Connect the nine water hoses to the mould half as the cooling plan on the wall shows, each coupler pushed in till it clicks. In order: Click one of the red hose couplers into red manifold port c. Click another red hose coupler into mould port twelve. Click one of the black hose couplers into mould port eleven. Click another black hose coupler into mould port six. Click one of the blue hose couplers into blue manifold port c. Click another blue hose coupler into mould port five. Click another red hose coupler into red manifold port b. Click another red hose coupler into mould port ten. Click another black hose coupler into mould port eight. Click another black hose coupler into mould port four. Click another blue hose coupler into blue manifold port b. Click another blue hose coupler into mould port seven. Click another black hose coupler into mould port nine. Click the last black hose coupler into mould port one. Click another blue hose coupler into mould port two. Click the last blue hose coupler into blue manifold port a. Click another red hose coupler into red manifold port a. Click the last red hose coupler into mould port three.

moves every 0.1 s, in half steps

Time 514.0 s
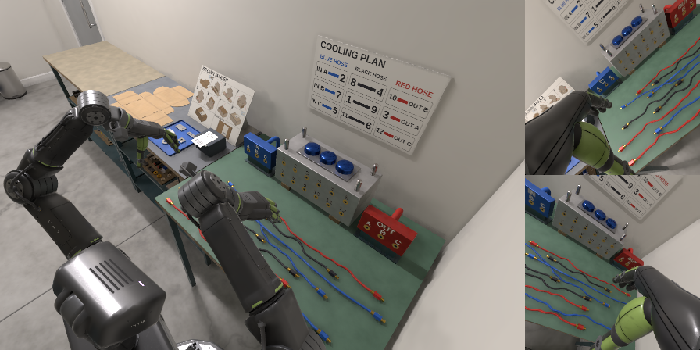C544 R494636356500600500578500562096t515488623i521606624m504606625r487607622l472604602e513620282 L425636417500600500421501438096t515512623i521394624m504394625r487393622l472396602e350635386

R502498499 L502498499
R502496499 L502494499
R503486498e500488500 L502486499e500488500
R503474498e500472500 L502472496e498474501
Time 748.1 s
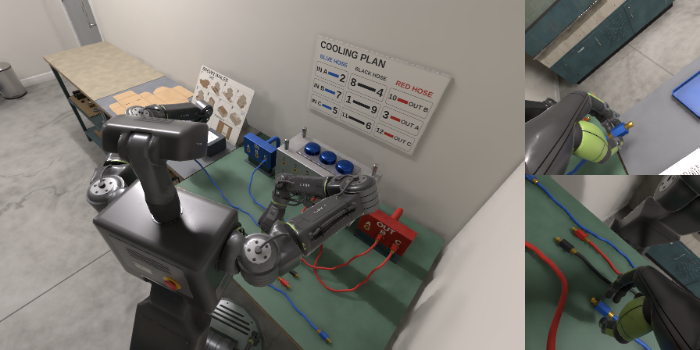C544 R516723402509600500441506420030t515524624i524569625m506569625r490541566l478539560e567635379 L420704506500599510577493563009t516466623i524440625m507442625r490457556l478459551e397635460

R500520497
hold
R502506499m500501501
hold
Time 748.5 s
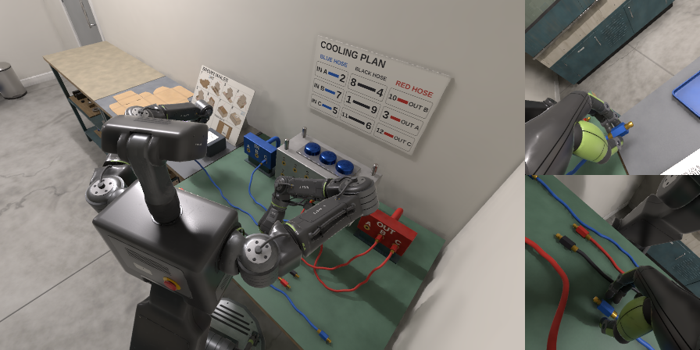C544 R515725402509600500441505420029t515524624i524569625m506568624r490541566l478539560e567636379 L420703506500599510577493563009t516466623i524440625m507442625r490457556l478459551e397635460

Rm500502502
Rt500505500i500496500m500498501
Rm500497501
Rt500505500i500495500m500497501
Rt500504500i500495500m500497501
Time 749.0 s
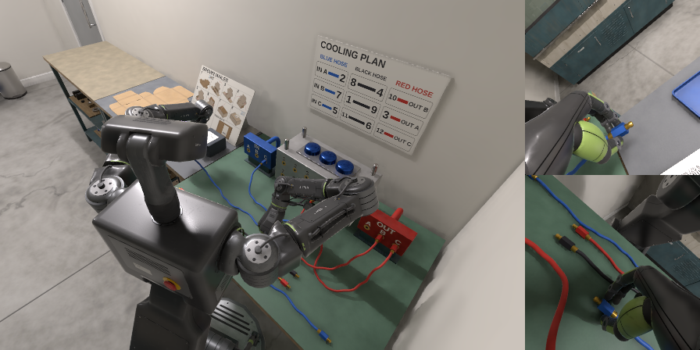C544 R515725402508600500441505420022t515529624i524566625m506566624r490541566l478539560e567637379 L420704506500599510577493563009t516466623i524440625m507442625r490457556l478459551e397635460

Rt500504500i500495500m500497501
Rt500504500i500495500m500496501
Rt500499500i500499500m500496501
R504506502m500496501
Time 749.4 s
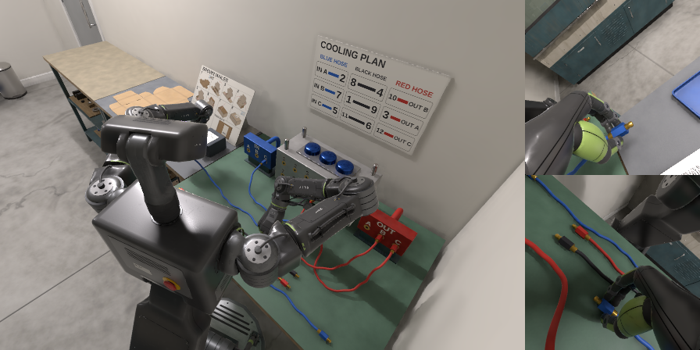C544 R515725402508600499441505420017t515531625i524564626m506562625r490541566l478539560e567636379 L420704506500599510577493563009t516466623i524440625m507442625r490457556l478459551e397635460

Rm500495500
Rm500495500
Rt501512497i499493498m500497498r500500499l500500499
Rt502524492i498487496m499494496r500500497l501500497
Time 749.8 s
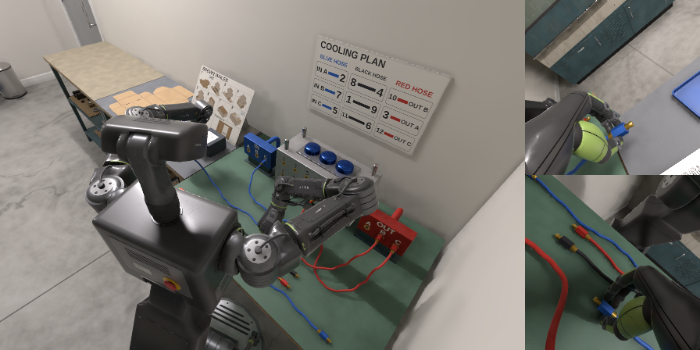C544 R515725402509600500441505420017t515529625i524564626m506558625r490541566l478539560e567636379 L420704506500599510577493563009t516466623i524440625m507442625r490457556l478459551e397635460

Rt503532487i497484494m499490494
Rt503528488m499488494r500500497
Rt502525490i497486495r500500497l501500497
Rt503525489m500489495
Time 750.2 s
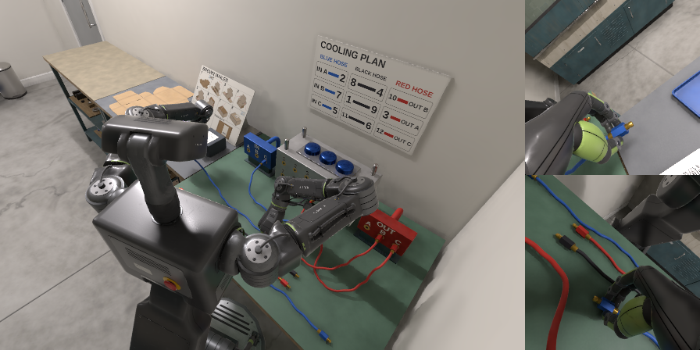C544 R515725402509600500441505420009t515535623i524561625m506559624r490541563l479539557e567637380 L420704506500599510577493563009t515466623i524440625m507442625r490457556l478459551e397635460

Rm500488495r500500497
Rt503526489i498485495r500500497l500500498
hold
Rr500501497l500500498
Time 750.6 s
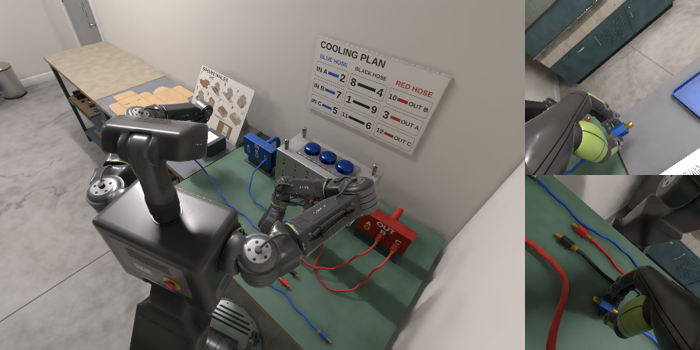C544 R515725402509600500441505420009t516535623i524560625m507558624r490540559l479539554e567637380 L420704506500599510577493563009t515466623i524440625m507442625r490457556l478459551e397635460

hold
hold
R504484499502498499500t503527489m498487495r499501499l500501499 L500494497
R503462500 L500488497500500497500
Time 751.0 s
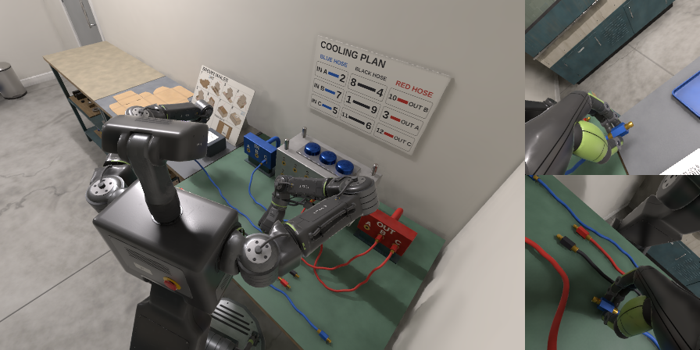C544 R516723402509600500441506419009t516535624i524560625m506558624r490542557l479540552e567636379 L420703506500599510577493563009t515466623i524440625m507442625r490457556l478459551e397635460

R500438500503494500500t502524490i497487495m499489495r499501499 L502482496500502497500
R497420500500492500500t502520493i498489497m500491496r500501499l500501499 L504476495502504496500
R496404505500488500500 L507466493502506496500
R496394512500482500500t502522492i498488496m499490495l500501499e489444498 L511458492504508495500
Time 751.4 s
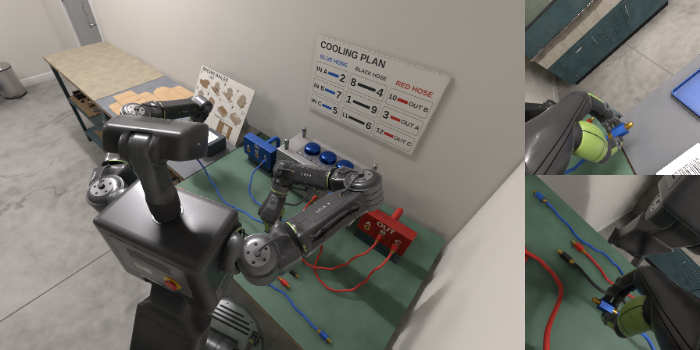C544 R515705404509600502448506415010t515534624i524560625m507558625r490542556l478541551e567627376 L421698506504599511579490561009t515466623i524440625m507442625r490457556l478459551e394632459

R494394523502476499500t502525490i497486495m499488495r500501500e480442507 L522448489505510494500
R490404531502470499500t503528488i497485494m499487494e471452521 L530440487506514491500
R489424537502464499500t503529487i497484494m499486493e466464529 L536442482505516489500
R490442541503462500500 L541448481506516488500
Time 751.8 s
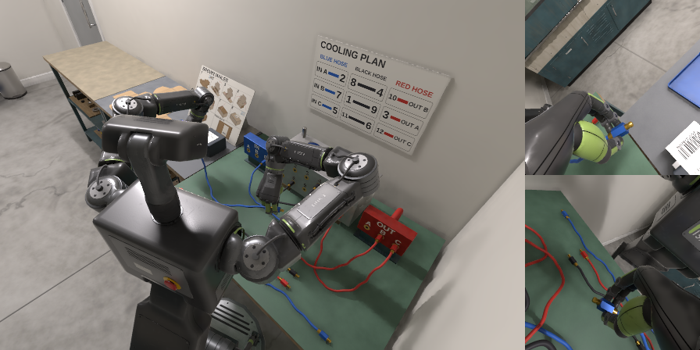C544 R514687411509599506469508405009t515534624i524559625m506558625r490543556l478541551e562617380 L429686503512598515584482551009t515466623i524440625m507442625r490457556l478459551e392624458

R491460543501462502500 L541460481506516488500
R489470544501462502500t502522492i498488496m500490495 L543468482505518487500e501478494
R489480544502462499500t503523492 L543478482504518488500
R491486543503462498500t502522492 L543484482504516488500
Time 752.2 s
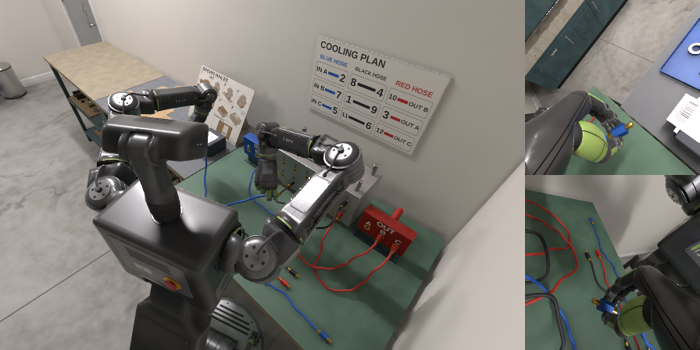C544 R512681421506599508497509400009t515534624i524559625m507558625r490543556l478541551e554614388 L438680500523596517588473539009t515466623i524440625m507442625r490457556l478459551e391620456

R491490543503462500500 L542490480504516488500
R489492544504462502500e459490531 L542492480505518487500
R491496546503462500500e453482528 L543494482504518485500
R492498545503462500500e456490528 L543498482502516486500
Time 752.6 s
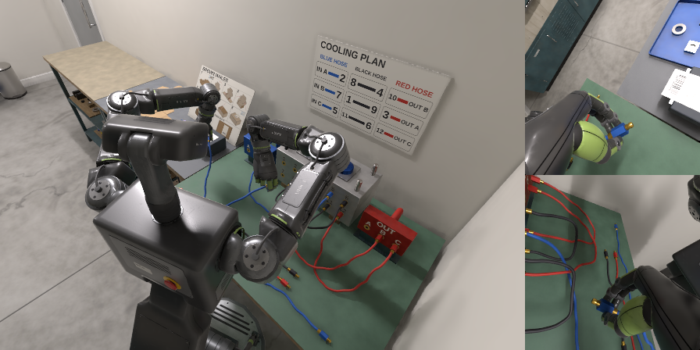C544 R510680431503599511522510403009t515534624i524559625m507558625r490543556l478541551e545612394 L447679497533593516589464528009t515466623i524441625m507442625r490457556l478459551e391619456

R489506544503462500500 L543506482502516486500
R491514546504462502500 L545512483502518486500
R492526547502462503500 L546522482501518487500
R492538547501462502500t503525490i497487495m499488494 L547532479501516487500
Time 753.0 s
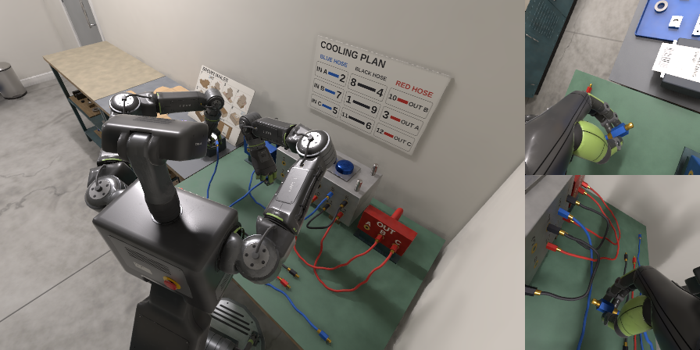C544 R507685443497599512551512415009t514534624i524559625m507558625r490543556l478541551e538615400 L458683493545589512588454515009t515466623i524441625m507442625r490457556l478459551e392621457

R492556545503464500500t504528489i497486495m499487494 L545548481501516487500
R492568540503468500500t504531487i497485494m498485493 L542558483502514489500
R493568532501476502500 L534558486501510492500
R496560522501484502500 L524552488500508493500
